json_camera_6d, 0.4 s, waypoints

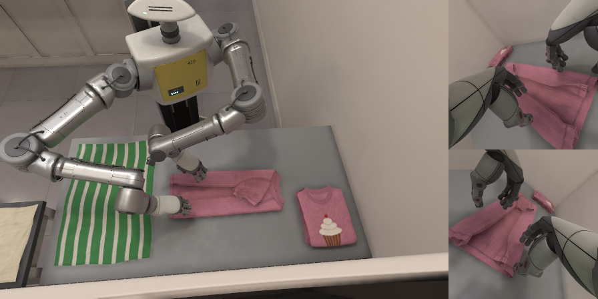R -191 229 961, 0 45 89, 100 -9 4, 51, tips 13 17 134, 25 84 135, 7 85 136, -11 85 131. L -137 106 1010, 0 45 89, -90 -40 20, 51, tips 13 -17 134, 25 -84 135, 7 -84 135, -11 -85 131. Base. Camera 1844, 3 -45 -89
{"right": {"position": [-0.191, 0.229, 0.961], "rotation": [-0.099, -0.890, 0.445, 0.995, -0.090, 0.041], "gripper": 0.051, "thumb": [0.013, 0.017, 0.134], "index": [0.025, 0.084, 0.135], "middle": [0.007, 0.085, 0.136], "ring": [-0.011, 0.085, 0.131]}, "left": {"position": [-0.137, 0.106, 1.010], "rotation": [-0.442, 0.798, -0.410, -0.897, -0.395, 0.197], "gripper": 0.051, "thumb": [0.013, -0.017, 0.134], "index": [0.025, -0.084, 0.135], "middle": [0.007, -0.084, 0.135], "ring": [-0.011, -0.085, 0.131]}, "base": [0.000, 0.000, 0.000]}

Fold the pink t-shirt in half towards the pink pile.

{"right": {"position": [-0.188, 0.239, 0.987], "rotation": [-0.217, -0.875, 0.432, 0.976, -0.195, 0.096], "gripper": 0.051, "thumb": [0.013, 0.017, 0.134], "index": [0.025, 0.084, 0.135], "middle": [0.007, 0.084, 0.135], "ring": [-0.011, 0.084, 0.131]}, "left": {"position": [-0.187, 0.116, 1.043], "rotation": [-0.306, 0.850, -0.429, -0.952, -0.274, 0.135], "gripper": 0.051, "thumb": [0.013, -0.017, 0.134], "index": [0.025, -0.084, 0.135], "middle": [0.007, -0.084, 0.135], "ring": [-0.011, -0.084, 0.131]}, "base": [0.000, 0.000, 0.000]}
